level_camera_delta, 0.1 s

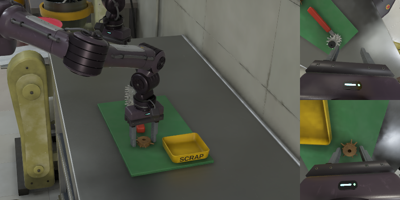R 5 848 1321, 0 100 1, -90 0 -43, 59. L -105 693 1583, 0 100 0, -84 0 54, 68. Base. Camera 872, 1 47 88, 100 -3 0

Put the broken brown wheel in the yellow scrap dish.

R499500500500500500460 L500500500 B500500500
